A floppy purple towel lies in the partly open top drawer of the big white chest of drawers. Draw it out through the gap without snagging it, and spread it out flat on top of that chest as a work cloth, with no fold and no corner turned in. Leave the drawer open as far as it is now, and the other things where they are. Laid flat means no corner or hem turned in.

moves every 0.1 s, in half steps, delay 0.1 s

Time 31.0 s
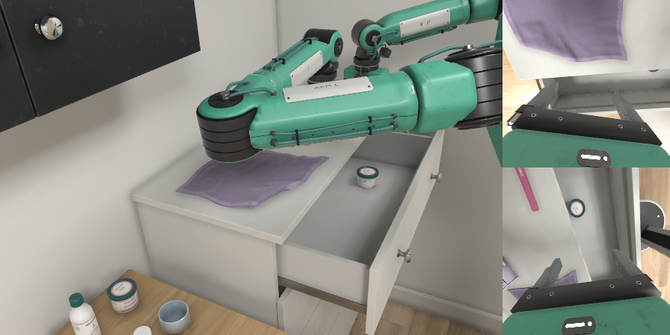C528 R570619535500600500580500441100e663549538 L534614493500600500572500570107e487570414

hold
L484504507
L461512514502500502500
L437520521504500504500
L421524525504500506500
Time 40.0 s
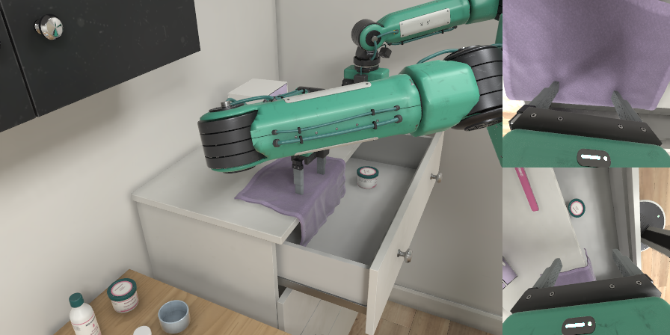C528 R570619535500600500580500441100e663549538 L527647492500600500558500581104e487573409

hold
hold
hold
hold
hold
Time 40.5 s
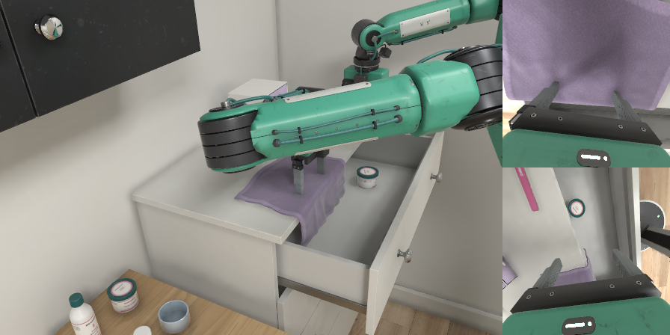C528 R570619535500600500580500441100e663549538 L527647492500600500558500581104e487573409

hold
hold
L482506505
L461506514
L447506518
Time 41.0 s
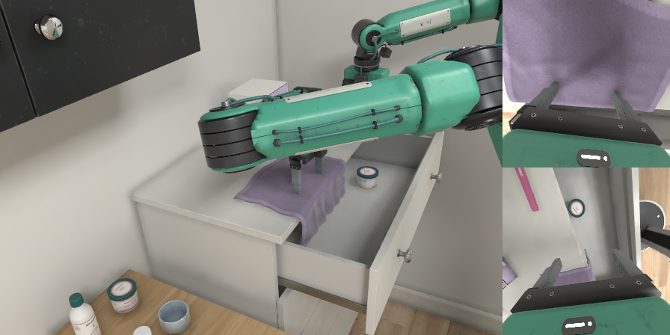C528 R571619534500600501580500441100e663549538 L522647494501600500559500581104e487573409

L443506520
L441506522
L441506524500500502500e498500512
L441506522
L441506522
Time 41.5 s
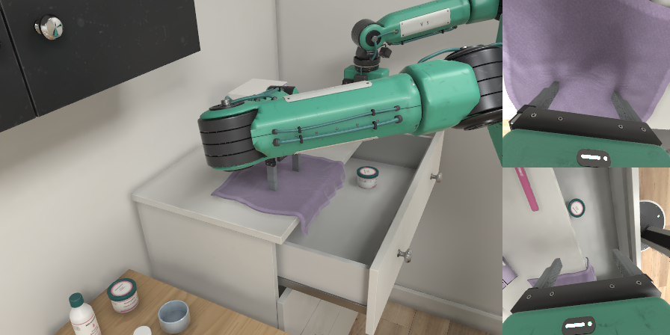C528 R571619535500600500580500441100e663549538 L508647499500600500558500581104e487572411

L441506520
L439506521
L441506522
L443506522
L453506518
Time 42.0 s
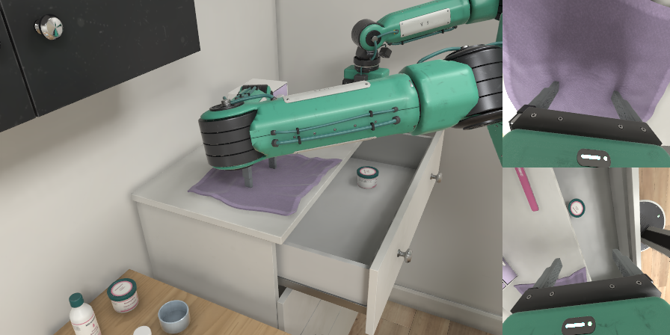C528 R571619535500600500580500441100e663549538 L492647506500600500558500581104e487574414

L462506512
L478506505
hold
hold
hold
L506482498
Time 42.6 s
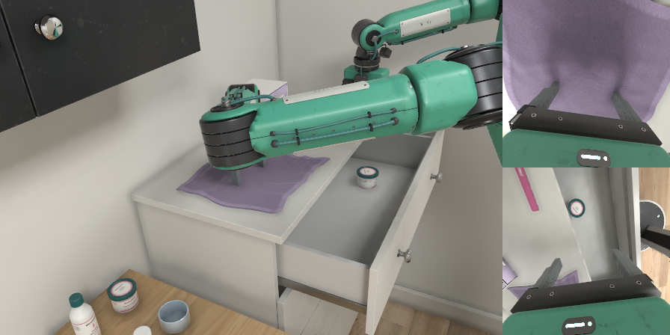C528 R571619535500600500580500441100e663549538 L488647507500600500558500581104e487575415

L516458495500502500500
L536442493500504500500
L558436488500504502503
L571434485500504502500
L575436485500506500500
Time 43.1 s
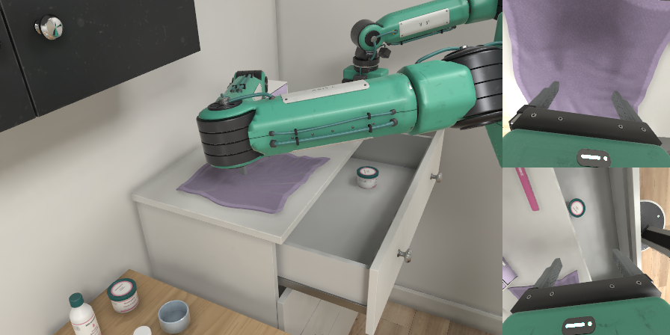C528 R570619535500600500580500441100e663549538 L496635506499600500560500580107e487571413

L577438485500506498500
L575438485500506500500
L571444485
L562452487500504500500
L546464492
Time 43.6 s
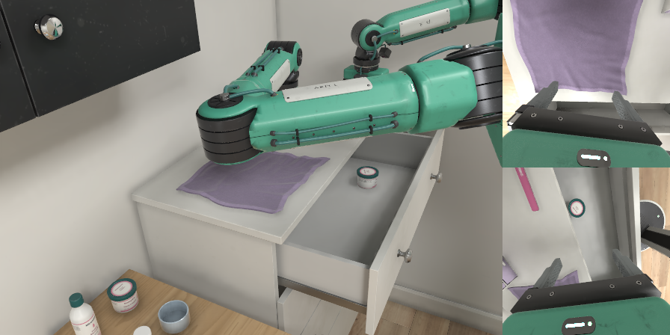C528 R570619535500600500580500441100e663549538 L516619502499600501564500577107e487570414

L532474495
L518486495498502498500
hold
L502498498500500500500
hold
